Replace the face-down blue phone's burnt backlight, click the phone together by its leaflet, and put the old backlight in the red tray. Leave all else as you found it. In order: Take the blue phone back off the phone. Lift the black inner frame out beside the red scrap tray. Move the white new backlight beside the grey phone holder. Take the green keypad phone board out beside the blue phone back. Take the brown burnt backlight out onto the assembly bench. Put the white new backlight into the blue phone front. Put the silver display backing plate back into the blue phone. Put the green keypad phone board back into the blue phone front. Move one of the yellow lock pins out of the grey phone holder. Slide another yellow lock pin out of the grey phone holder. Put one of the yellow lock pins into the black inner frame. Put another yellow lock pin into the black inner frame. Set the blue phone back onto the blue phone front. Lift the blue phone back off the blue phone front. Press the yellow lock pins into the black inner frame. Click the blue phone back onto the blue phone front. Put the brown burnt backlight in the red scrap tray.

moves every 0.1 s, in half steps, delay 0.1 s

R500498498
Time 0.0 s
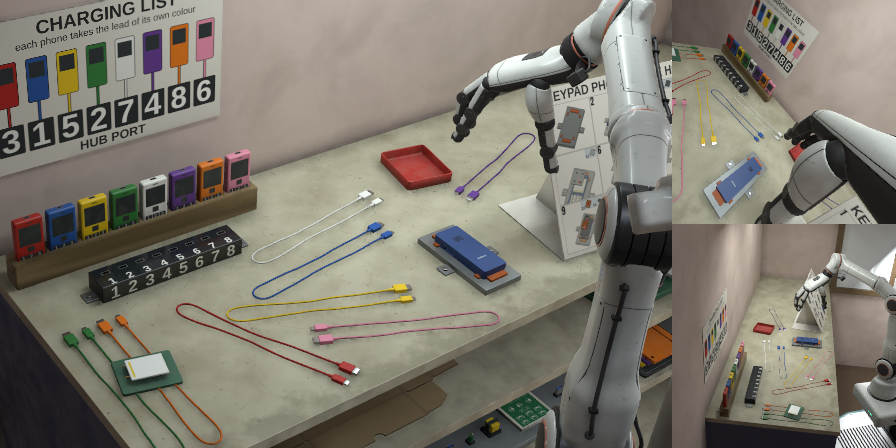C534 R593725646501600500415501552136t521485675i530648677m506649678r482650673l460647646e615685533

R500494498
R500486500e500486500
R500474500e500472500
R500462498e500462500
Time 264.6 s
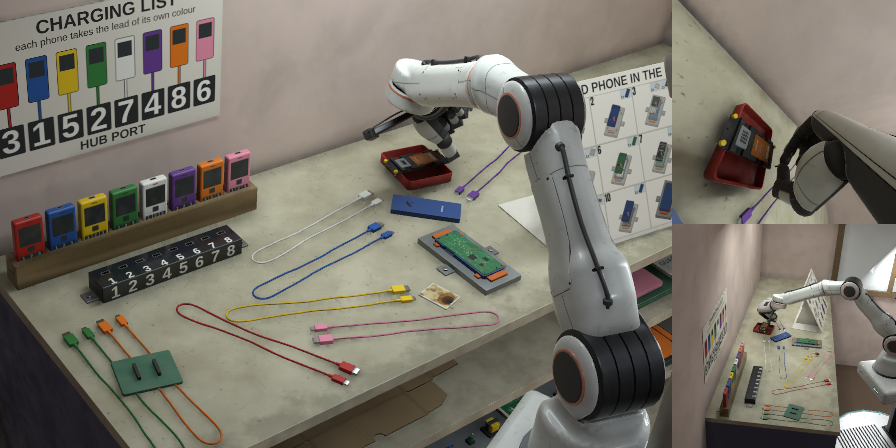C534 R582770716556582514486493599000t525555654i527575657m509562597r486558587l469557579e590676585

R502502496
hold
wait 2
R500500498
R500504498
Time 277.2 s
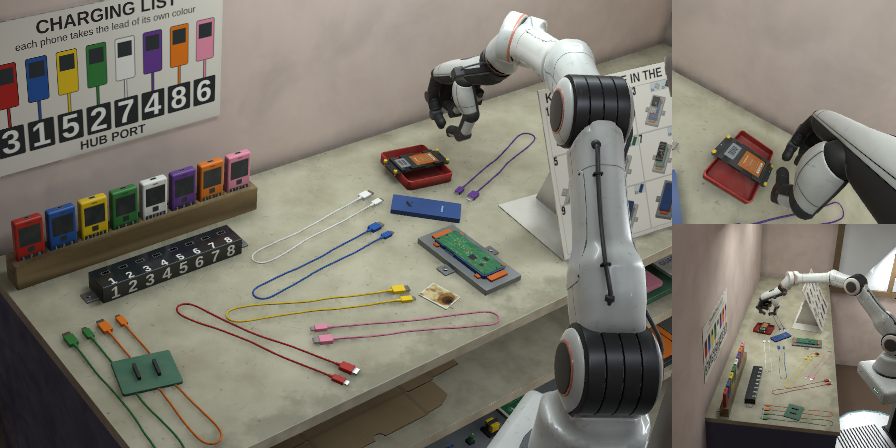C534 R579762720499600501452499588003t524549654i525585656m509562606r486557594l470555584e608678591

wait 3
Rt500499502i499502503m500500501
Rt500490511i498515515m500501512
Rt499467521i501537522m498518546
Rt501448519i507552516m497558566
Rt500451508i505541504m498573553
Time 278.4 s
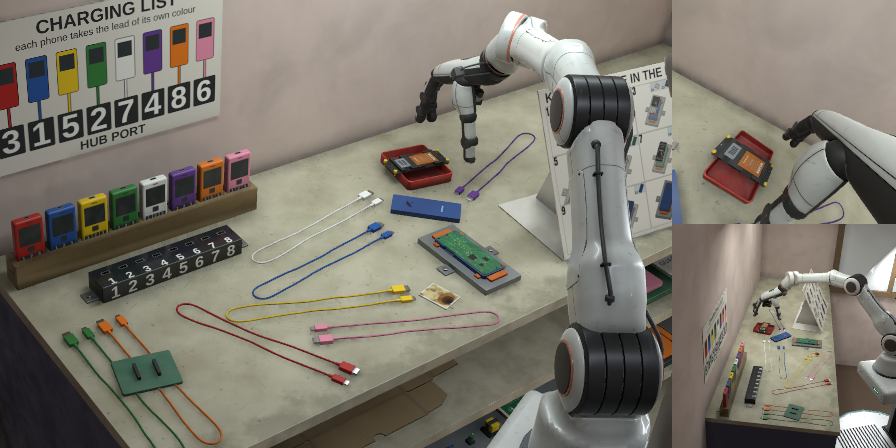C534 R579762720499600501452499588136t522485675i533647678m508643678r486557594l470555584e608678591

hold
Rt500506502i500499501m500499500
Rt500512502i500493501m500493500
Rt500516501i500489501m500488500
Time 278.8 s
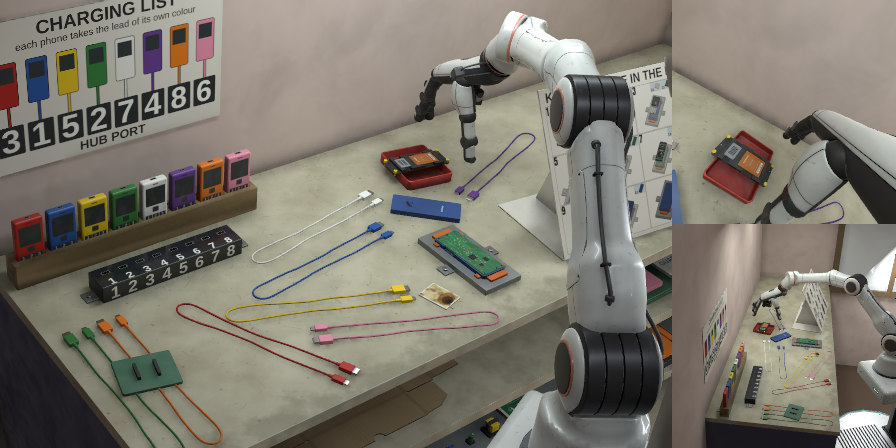C534 R579762720499600501452499588136t521487676i533647677m509648678r486557594l470555584e608678591

Ri500487501m500488500
Rt500508499i500488500m500488500
Rt500510500i500490500m500488500
Rt500514500i501490500m500488500
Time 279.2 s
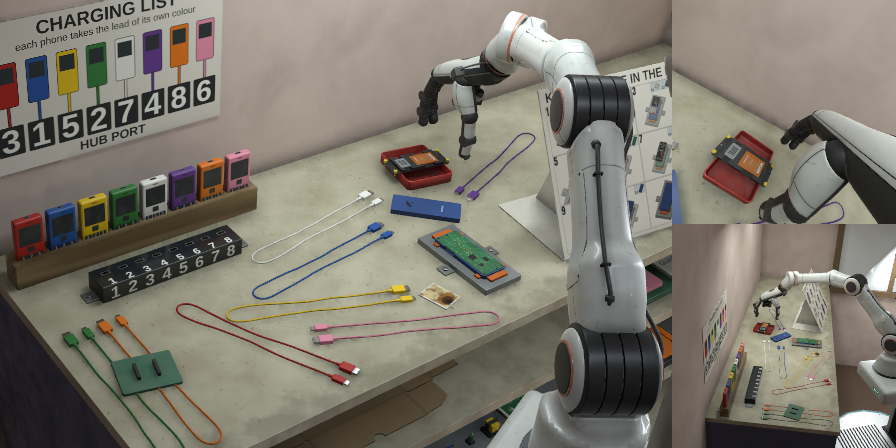C534 R579762720499600501452499588106t522504676i533630678m509631678r486557594l470555584e608678591

Rt500513500i501489500m500488500
Rt500510500i500490500m500488500
Rt500510500i500489500m500488500
Rt500509500i500488500m500488500
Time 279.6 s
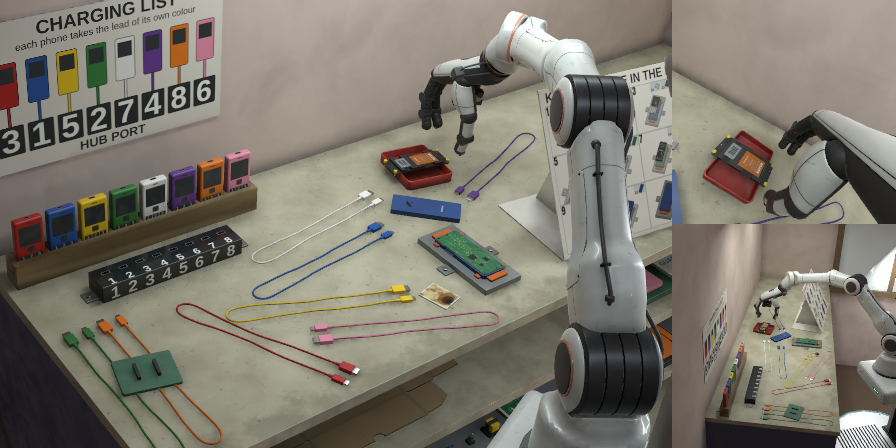C534 R579762720499600501452499588076t522519677i534617678m509615678r486557594l470555584e608678591

Rt500509500i500488500m500488500
Rt500509500i500488500m500490500
Rt500507500i500494500m500495500
Rt500502500i500496500m500497500
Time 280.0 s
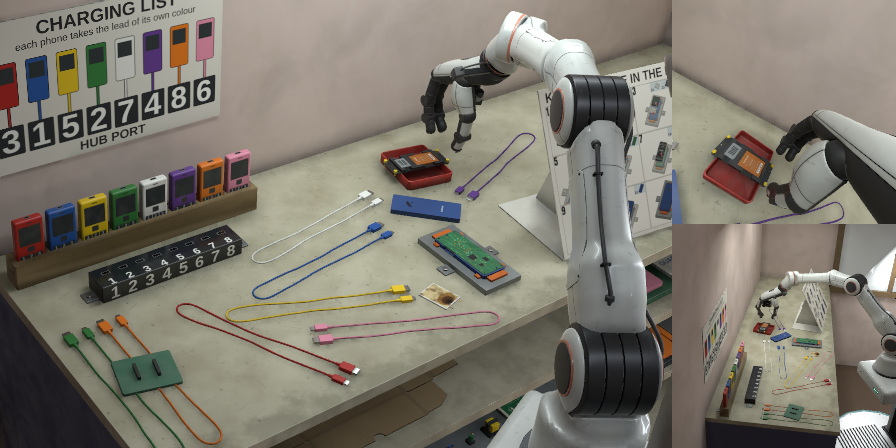C534 R579762720499600501452499588049t522531677i534601678m509601678r486557594l470555584e608678591

hold
Rt500505499i499496499m500496499r500500498l500500499
R501496490500504500500t500502500i500500499m501500500r500501500l500500501
R499496480500508500500i500501500m500501500r500501500l500500501
R496494476502510500500r500500501
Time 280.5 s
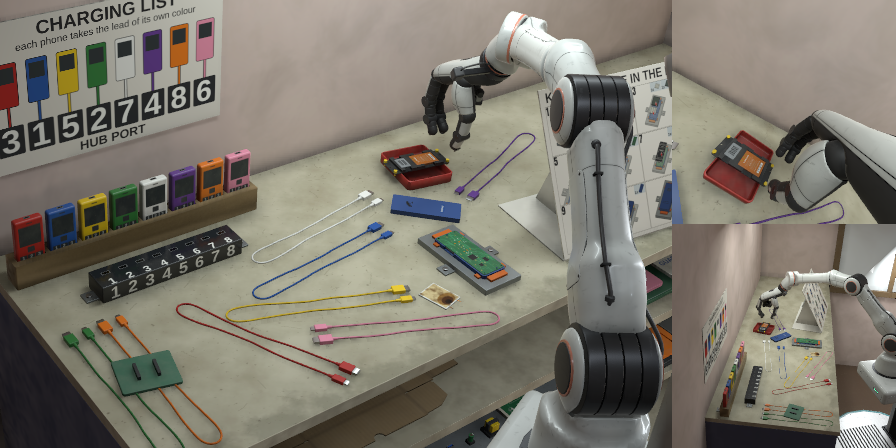C534 R579762719499600501453499588041t522535676i533597678m509597677r486557593l470556584e608677591

R496494474500512500500
R498494472500512500500
R498494472500512500500
R498494472500512500500
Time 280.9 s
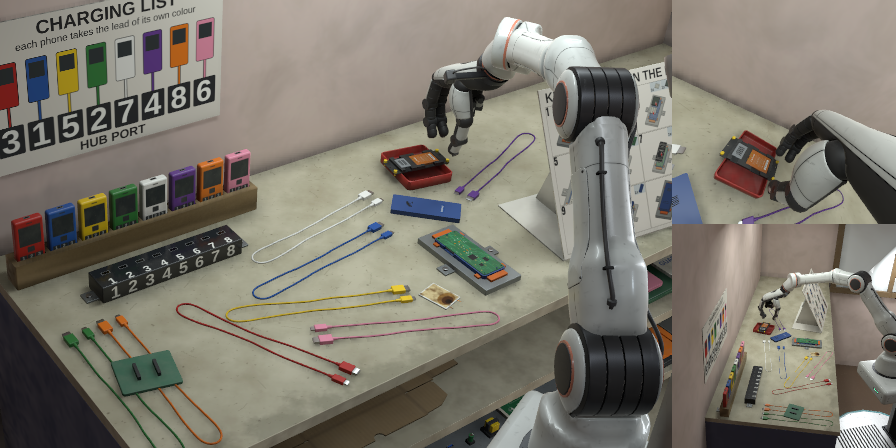C534 R578762714499600502461498592044t521534677i534599678m509599678r486557594l470555585e607671585

R498496474500512498500
R498496474500512498500
R498496474498510500500
R500494472498508500500
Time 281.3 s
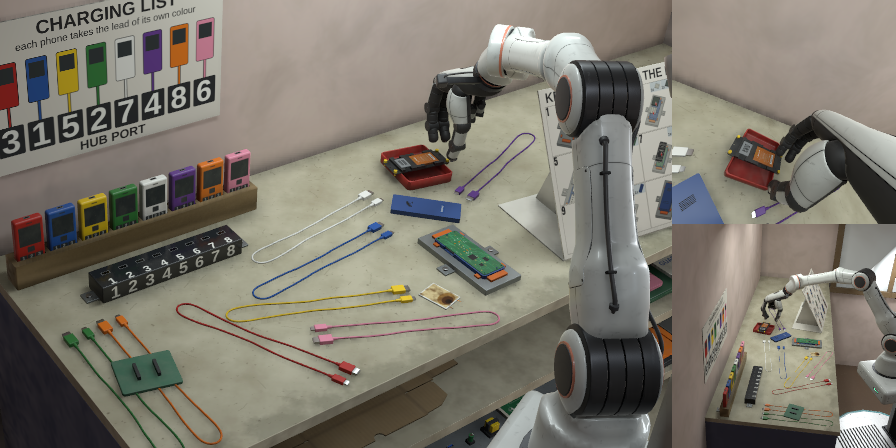C534 R578761709499600502470498595044t521534677i534599678m509599678r486557594l470555585e606666579

R500496472500508498500
R500496472500508498500
R500496474498508500500
R502496474500508500500
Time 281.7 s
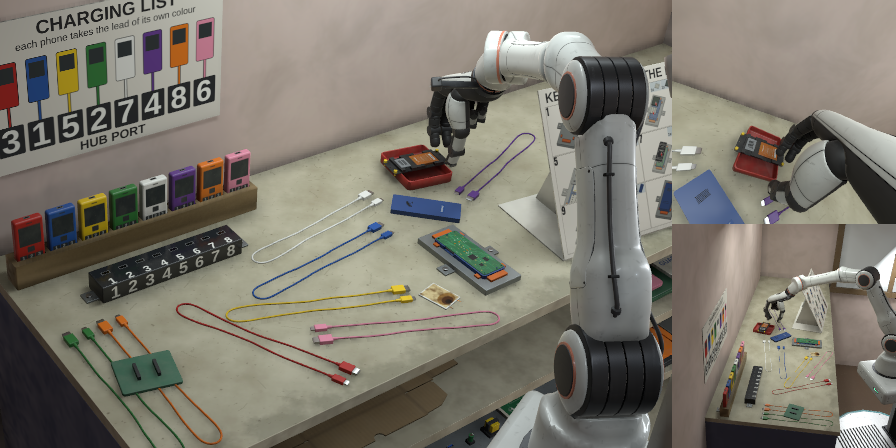C534 R578761703499600502476498597044t521534677i534599678m509599678r486557594l470555585e606663574

R502496474500510498500
R502496474498510498500
R502496474500508500500
R502500472500508500500
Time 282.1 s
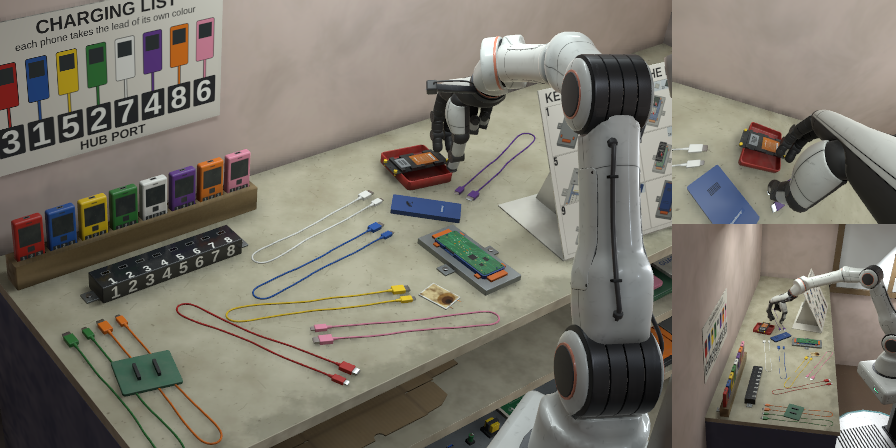C534 R578760698500600502484498599044t521534677i534599678m509599678r486557594l470555585e606659570

R504500472498508498500
R504502474498508498500
R506502475500508500500
R506504475500510500500
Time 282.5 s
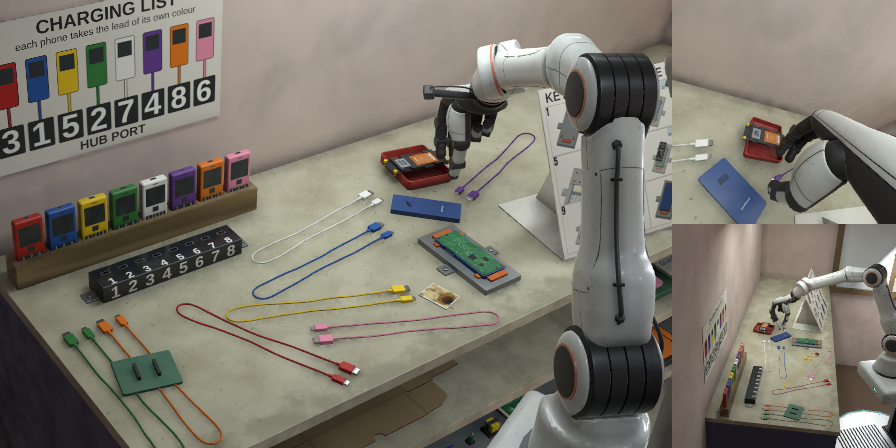C534 R579761692500600502490498599044t521534677i534599678m509599678r486557594l470555585e606657565

R508504475500510498500
R508504475500508498500
R506506475498508500500
R506504475498510500500
